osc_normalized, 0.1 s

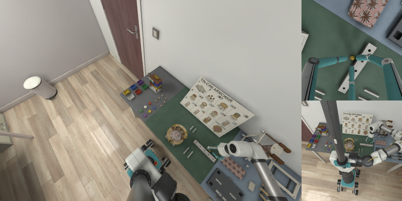R 482 -258 848, 0 0 -100, -100 0 0, 26, tips 0 -19 199, 17 9 199, -17 10 199. Base. Camera 113 37 1773, 30 34 -89, 74 -68 -1

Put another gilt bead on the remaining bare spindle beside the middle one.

[0.000, 0.000, -0.032, 0.000, 0.000, 0.000, 0.70, 0.000, 0.000, 0.000, 0.000, 0.000, 0.000, 0.000, 0.000, 0.000, 0.000, 0.000, 0.000]
